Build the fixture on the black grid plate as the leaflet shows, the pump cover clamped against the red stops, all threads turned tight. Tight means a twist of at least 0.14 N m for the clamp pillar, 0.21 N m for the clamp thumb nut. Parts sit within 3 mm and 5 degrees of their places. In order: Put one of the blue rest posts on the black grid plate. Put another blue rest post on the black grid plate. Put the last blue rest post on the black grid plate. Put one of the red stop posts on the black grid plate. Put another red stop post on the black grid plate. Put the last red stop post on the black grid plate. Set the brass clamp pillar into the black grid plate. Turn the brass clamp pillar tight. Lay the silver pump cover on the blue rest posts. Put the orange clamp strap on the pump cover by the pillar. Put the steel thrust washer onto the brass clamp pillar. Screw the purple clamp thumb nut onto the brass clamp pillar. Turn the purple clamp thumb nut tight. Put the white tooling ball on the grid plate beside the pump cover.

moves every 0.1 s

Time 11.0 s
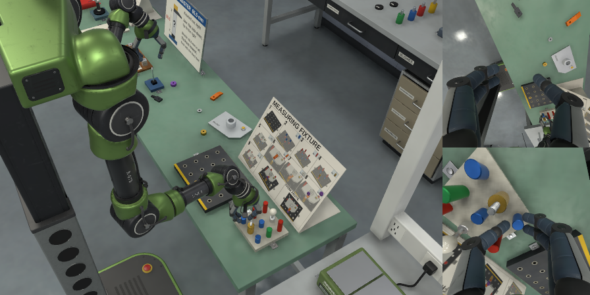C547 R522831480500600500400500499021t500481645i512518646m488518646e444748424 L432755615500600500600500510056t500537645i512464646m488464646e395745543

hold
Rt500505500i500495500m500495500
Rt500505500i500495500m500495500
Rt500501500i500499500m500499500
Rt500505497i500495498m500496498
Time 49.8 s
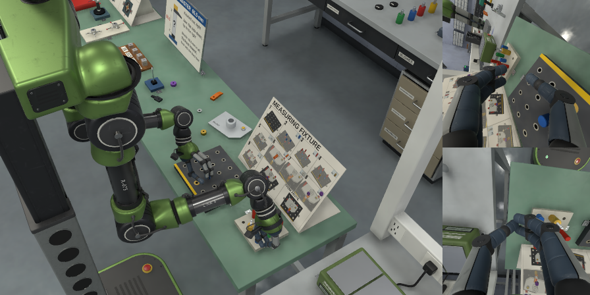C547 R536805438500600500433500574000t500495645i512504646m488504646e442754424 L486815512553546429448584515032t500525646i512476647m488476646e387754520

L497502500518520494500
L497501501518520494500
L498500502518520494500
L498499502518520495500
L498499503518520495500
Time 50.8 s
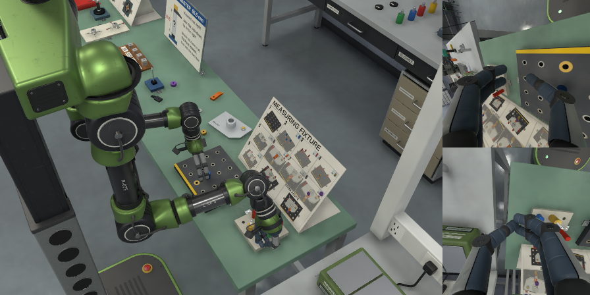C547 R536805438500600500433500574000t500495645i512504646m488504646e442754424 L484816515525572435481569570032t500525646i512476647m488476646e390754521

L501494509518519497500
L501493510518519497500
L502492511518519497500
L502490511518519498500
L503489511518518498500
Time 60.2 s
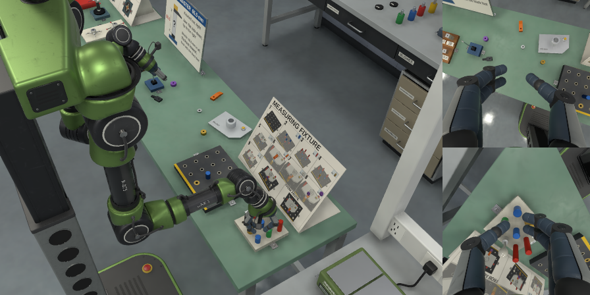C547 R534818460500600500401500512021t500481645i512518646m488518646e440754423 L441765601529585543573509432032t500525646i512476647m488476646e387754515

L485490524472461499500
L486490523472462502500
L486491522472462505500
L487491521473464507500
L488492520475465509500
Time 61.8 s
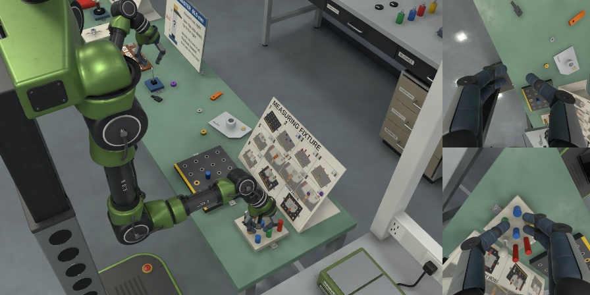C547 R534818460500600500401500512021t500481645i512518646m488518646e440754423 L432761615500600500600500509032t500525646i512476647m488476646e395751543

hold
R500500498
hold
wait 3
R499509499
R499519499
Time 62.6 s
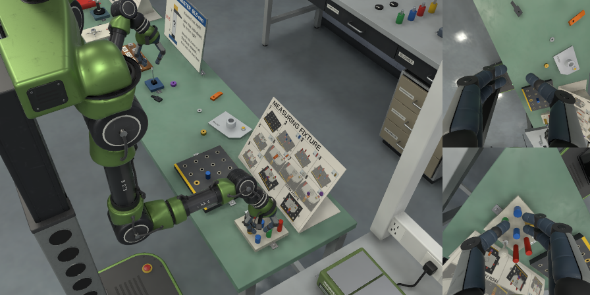C547 R534818460500600500401500512021t500481645i512518646m488518646e440754423 L432761615500600500600500509032t500525646i512476647m488476646e395751543

R499528499
R499531500
R500528500
R499523499
R499515499
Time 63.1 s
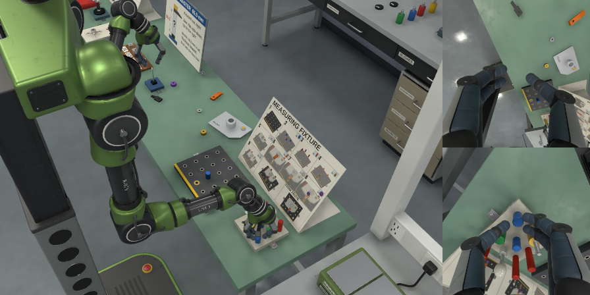C547 R534829460500600500401500512021t500481645i512518646m488518646e442754424 L432761615500600500600500509032t500525646i512476647m488476646e395751543

hold
hold
hold
hold
Rt500503500i500497500m500497500
Rt500504500i500496500m500496500
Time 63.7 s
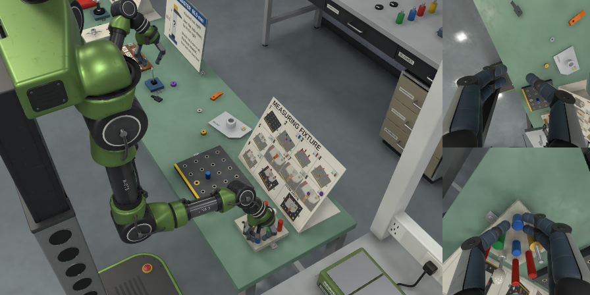C547 R534831460500600500401500512018t500482645i512517646m488517646e442754424 L432761615500600500600500509032t500525646i512476647m488476646e395751543

Rt500504500i500496500m500496500
Rt500504500i500496500m500496500
Rt500504500i500496500m500496500
Rt500501500i500499500m500499500
Rt500505498i500496499m500496499
Rt500509496i500493497m500493497
R500498499t500512494i500491496m500491496
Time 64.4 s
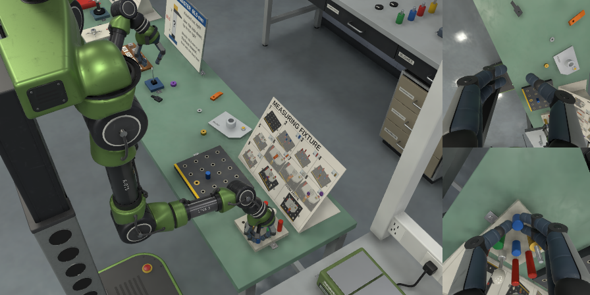C547 R533831460500600500401500512011t500486645i512514647m488514647e442754424 L432761615500600500600500509032t500525646i512476647m488476646e395751543

R500489499t500511495i500491496m500491496
R500477499t500511495i500490496m500490496
R500460499t500511496
R499447501
R496439507
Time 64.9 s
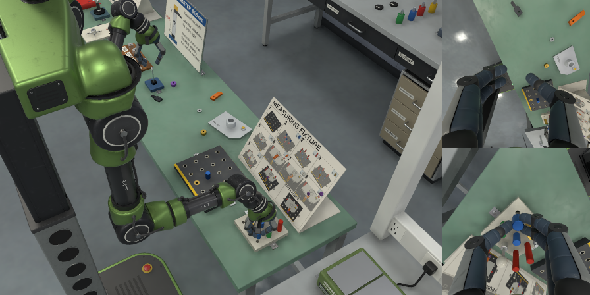C547 R534821460500600500401500512009t500487644i512513646m488513646e440754423 L432760615500600500600500509032t500525646i512476647m488476646e395751543

R492441516
R484457533500501500500
R477476549500502500500
R471495564500503500500
R467507573500503500500
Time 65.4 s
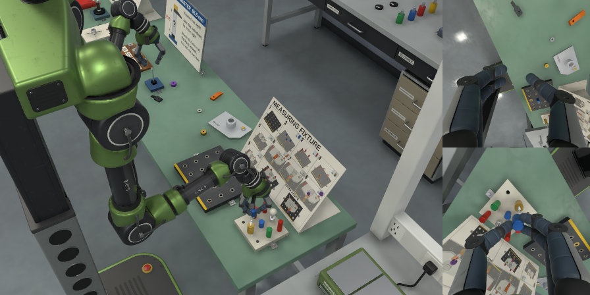C547 R528806473501600500401501514009t500487645i512513646m488513646e442754423 L432760615500600500600500509032t500525646i512476647m488476646e395751543

R464514579501503500500
R463517580501503501500
R463518581501504501500
R463518580
R463518581501504500500
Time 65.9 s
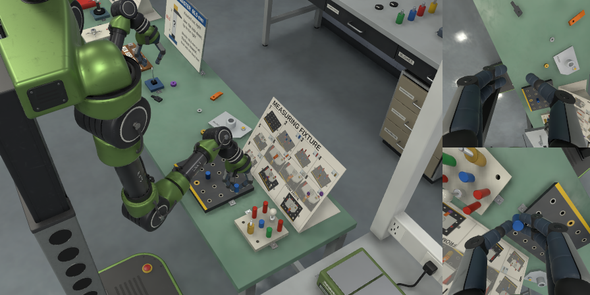C547 R515812501500600500402500518009t500487645i512513646m488513646e450753434 L432761615500600500600500509032t500525646i512476647m488476646e395751543

R462518580501504500500
R462517581
R463517579500503500500 L499499499
R466516573500503501500
R470516564
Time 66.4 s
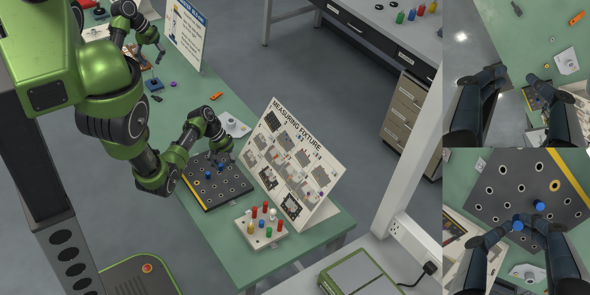C547 R500820535501600499403501523009t500487645i512513646m488513646e456747459 L432761615500600500600500509032t500525646i512476647m488476646e395751543

R477515548501502500500
R484514532
R491509516501501500500
R495505507
hold
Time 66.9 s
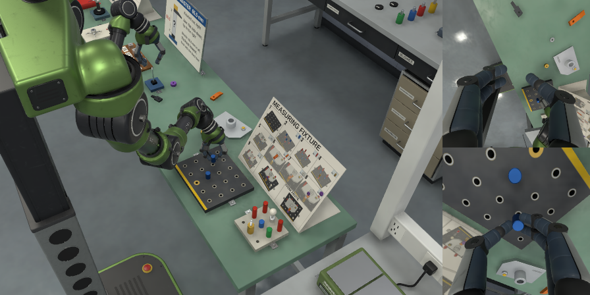C547 R494825548500600500403501525009t500487645i512513646m488513646e457739474 L432761615500600500600500509032t500525646i512476647m488476646e395751543

hold
hold
hold
hold
R500499498500500503500
R500500498500500505500
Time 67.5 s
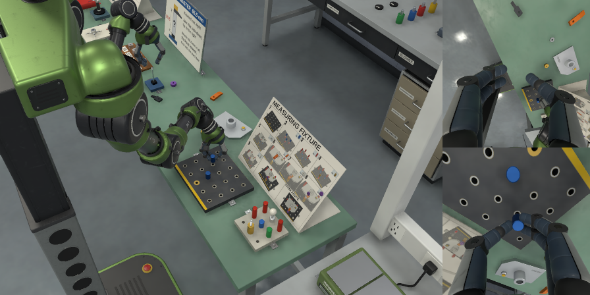C547 R493826548499600500403499525009t500487645i512513646m488513646e457739474 L432761615500600500600500509032t500525646i512476647m488476646e395751543

R500502498
R500504498
R500505498
R500506499
R500505499500500500500
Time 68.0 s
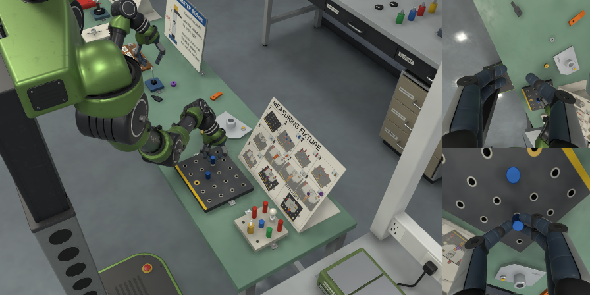C547 R494828548496600500403496525009t500487645i512513646m488513646e458738475 L432761615500600500600500509032t500525646i512476647m488476646e395751543

R499505499
R499505499
R499506498
R500506498
R500506498
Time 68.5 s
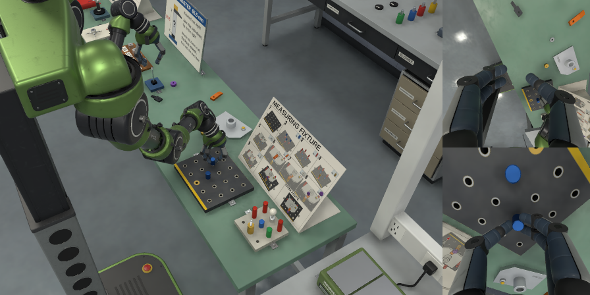C547 R493830548496600499403496525009t500487645i512513646m488513646e458737477 L432761615500600500600500509032t500525646i512476647m488476646e395751543

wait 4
Rt500508497i500492497m500492497
Rt500503499i500497499m500497499
Rt500499500i500501500m500501500
Rt500498500i500502500m500502500
Rt500497500i500503500m500503500
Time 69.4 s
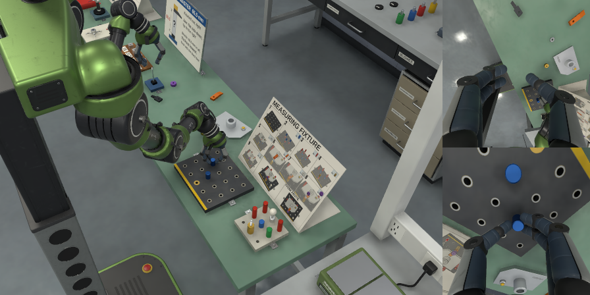C547 R493831548496600499403496525014t500485645i512515646m488515646e459736478 L432761615500600500600500509032t500525646i512476647m488476646e395751543

hold
Ri500502500m500502500
Rt500498500
R499499499i500501500m500501500
Rt500498500m500501500
R499497499
R500486498t500499501
R501474496
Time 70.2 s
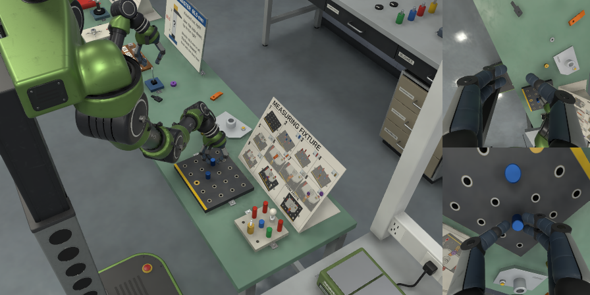C547 R493830548496600499403496525020t500481645i512518646m488518646e458737477 L432761615500600500600500509032t500525646i512476647m488476646e395751543

R507461487
R513454475
R524458458
R533468443500500499500
R539478431
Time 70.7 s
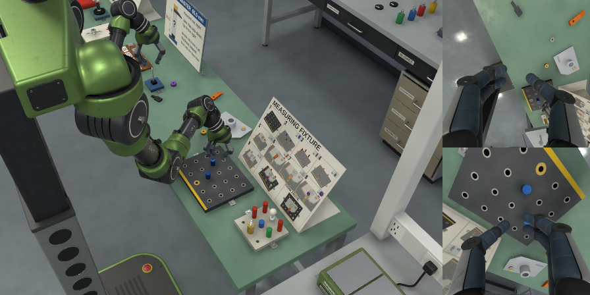C547 R500816539496600500403496525020t500481646i512518646m488518646e457745462 L432761615500600500600500509032t500525646i512476647m488476646e395751543

R542485425
R544488423500500498500
R544489423
R544489423
R544489423499500498500
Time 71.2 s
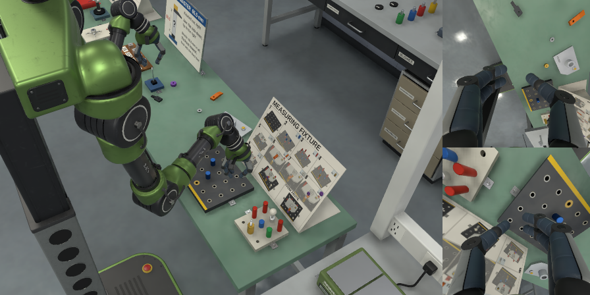C547 R517811511497600500403497525020t500481646i512518646m488518646e455752442 L432761615500600500600500509032t500525646i512476647m488476646e395751543

R544489423
R543491424500500498500
R540499430500500498500
R535510438
R526530454
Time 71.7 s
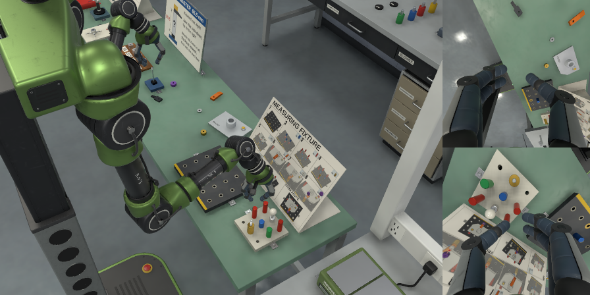C547 R533809483499600501403499525020t500481646i512518646m488518646e451753431 L432760615500600500600500509032t500525646i512476647m488476646e395751543

R517547469
R508553483
R503550492
R500540497
R499530498
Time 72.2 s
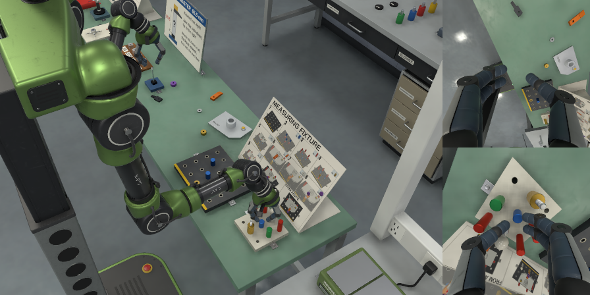C547 R538826476499600500403499525020t500481646i512518646m488518646e452753431 L432761615500600500600500509032t500525646i512476647m488476646e395751543

R499518499500500499500
hold
hold
hold
hold
Rt500505500i500496500m500496500
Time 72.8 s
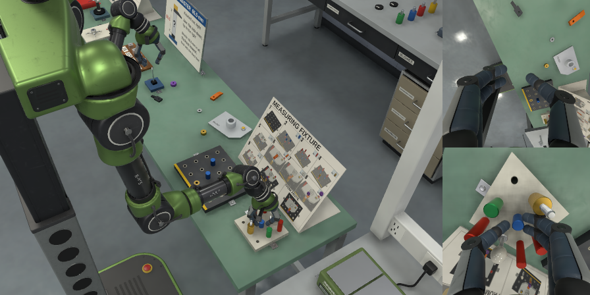C547 R538831476500600500403500525020t500481646i512518646m488518646e453753431 L432760615500600500600500509032t500525646i512476647m488476646e395751543

Rt500506500
Rt500506500i500495500m500495500
Rt500506500i500495500m500495500
Rt500503499i500499500m500499500
Rt500507496i500495498m500496498
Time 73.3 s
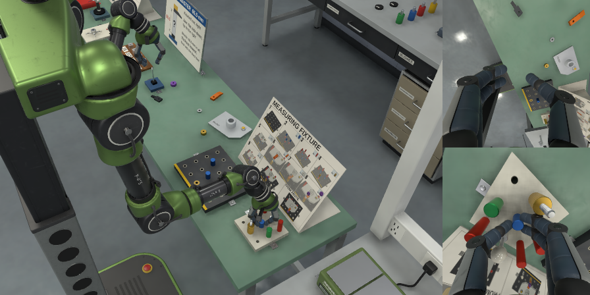C547 R538831476500600500403500525012t500486647i512515647m488515647e453753431 L432760615500600500600500509032t500525646i512476647m488476646e395751543

Rt500512494i500491496m500492496
Rt500513494i500490496m500490496
R500498499i500489496
R500490499
R500479499
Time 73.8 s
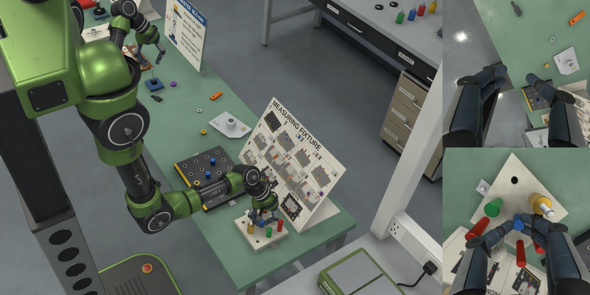C547 R538830476500600500403500525009t500488645i512514647m488513646e453753431 L432760615500600500600500509032t500525646i512476647m488476646e395751543

R500465499
R499453500
R495448506
R489449515500499500500
R481463530500496500500
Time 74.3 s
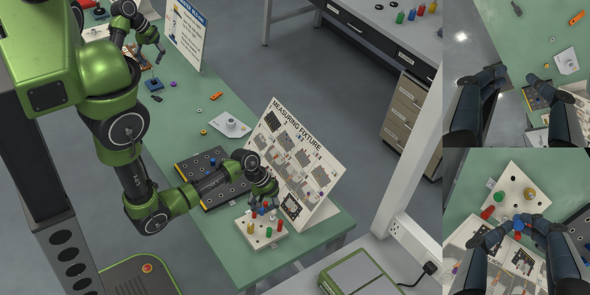C547 R536813478500600500403500524009t500488645i512514647m488513646e451753430 L432760615500600500600500509032t500525646i512476647m488476646e395751543

R472480543500493500500
R465497556500491500500
R461508563500490500500
R458514567500490501500
R457517569500490501500
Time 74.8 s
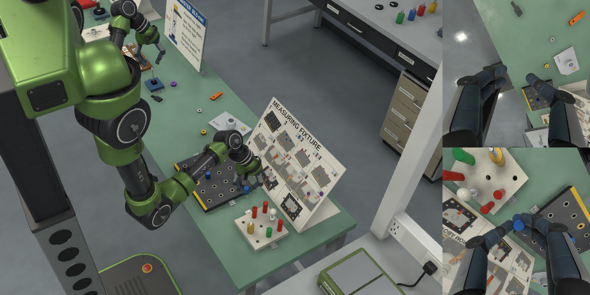C547 R523812500501600499401501513009t500488645i512514647m488513646e452753434 L432761615500600500600500509032t500525646i512476647m488476646e395751543

R457518569501490501500
R458520567501490501500
R463522558501491500500
R469524547501492500500
R479524531
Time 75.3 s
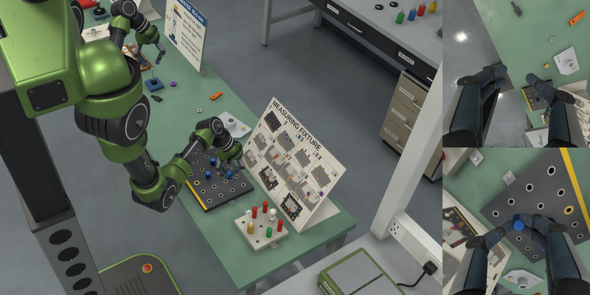C547 R508821524501600499400501501009t500488645i512514647m488513646e454751446 L432761615500600500600500509032t500525646i512476647m488476646e395751543

R487521518t500511496i500489495
R494514507
hold
hold
hold
hold
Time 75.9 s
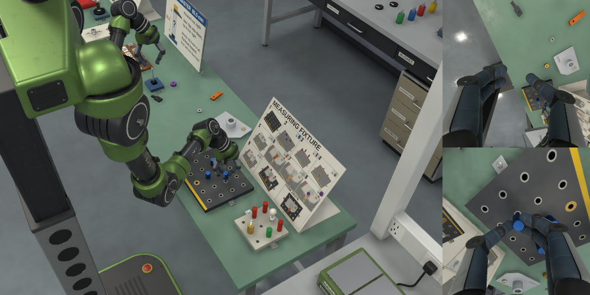C547 R506826527500600500400500499009t500488645i512514646m488513646e455750450 L432761615500600500600500509032t500525646i512476647m488476646e395751543

R500500499500500501500
R501501499499500503500
R501503499499500504500
R501504499
R500505499
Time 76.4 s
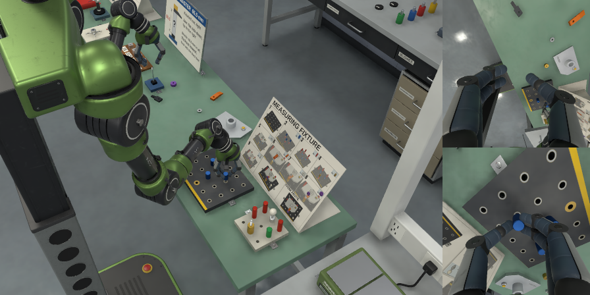C547 R506827527497600499400497499009t500488645i512514646m488513646e456749451 L432761615500600500600500509032t500525646i512476647m488476646e395751543

R500505499
R499505499
R499505498
R499506498
R500506499
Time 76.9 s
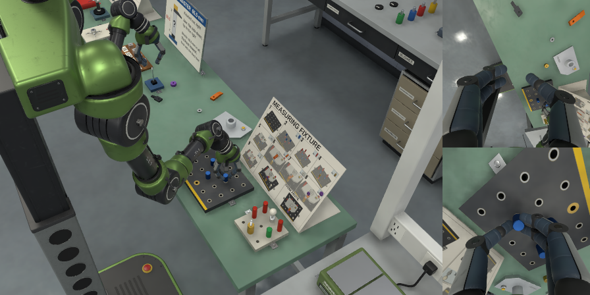C547 R506829527497600499400497499009t500488645i512514646m488513646e456749451 L432761615500600500600500509032t500525646i512476647m488476646e395751543

R500506499
R500505499
R499504498
hold
R500501499
hold
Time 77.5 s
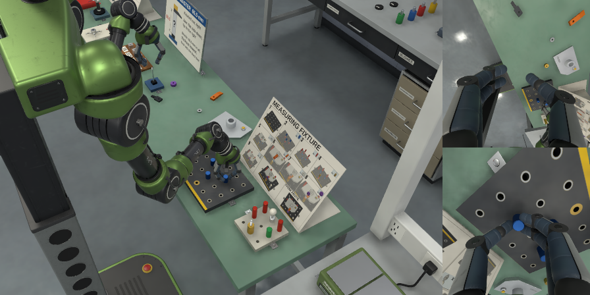C547 R506831527497600499400497499009t500488645i512514646m488513646e456749452 L432760615500600500600500509032t500525646i512476647m488476646e395751543

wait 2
Rt500508497i500491497m500493498
Rt500503499i500497499m500498499
Rt500499500i500501500m500501500
Rt500498500i500502500m500502500
Rt500497500i500503500m500503500
Rt500497500i500503500m500503500
Rm500503500
Rt500498500m500501500
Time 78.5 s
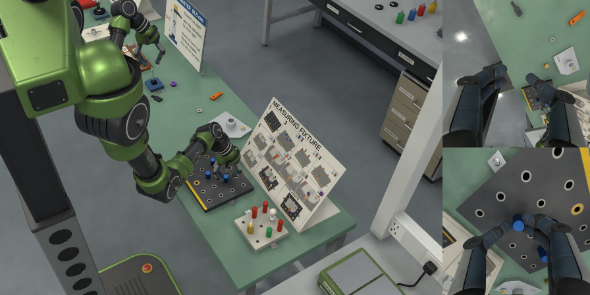C547 R506831527497600499400497499017t500484645i512518646m488517646e457749452 L432761615500600500600500509032t500525646i512476647m488476646e395751543

R499499498t500498500i500499500
Rt500498500i500499500
R499497498t500498500
R500488498m500501500
R501476496
R506463488i500501500
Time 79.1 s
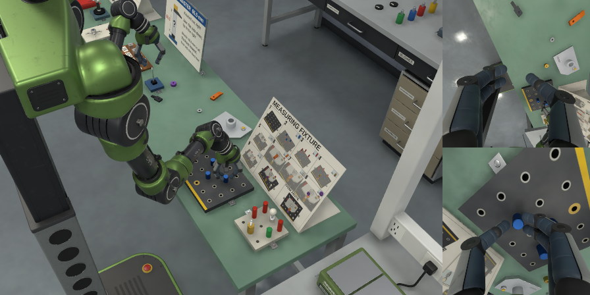C547 R506829527497600499400497499021t500481645i512518646m488518646e456749451 L432761615500600500600500509032t500525646i512476647m488476646e395751543

R513456478
R522461463500500499500
R528471452
R533482443500500498500
R536488439
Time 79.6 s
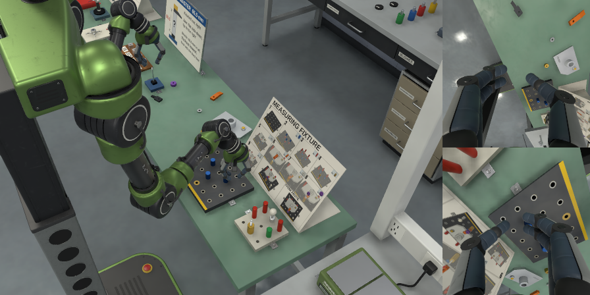C547 R515815514497600499400497499021t500481645i512519646m488519646e454752440 L432761615500600500600500509032t500525646i512476647m488476646e395751543

R537492438500500498500
R536495438
R533505443500500498500
R529517449500500498500
R521528463
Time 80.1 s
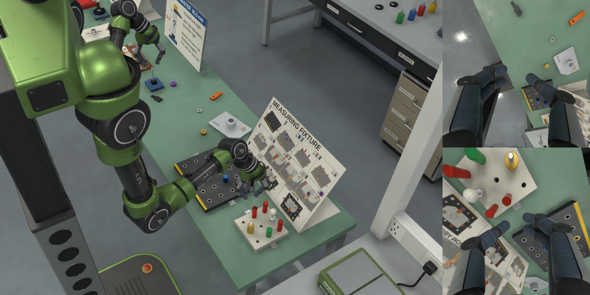C547 R528815492499600500400499499021t500481645i512519646m488519646e450753431 L432760615500600500600500509032t500525646i512476647m488476646e395751543

R513534475
R507533487
R503527494
R501517498
R499509499
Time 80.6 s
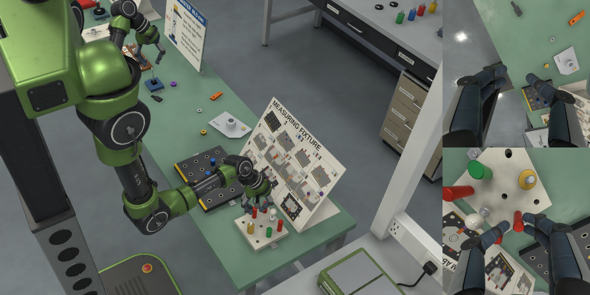C547 R532827486500600500400500499021t500481645i512519646m488519646e451753430 L432761615500600500600500509032t500525646i512476647m488476646e395751543

hold
R499501499
hold
hold
Rt500504500i500495500m500496500
hold
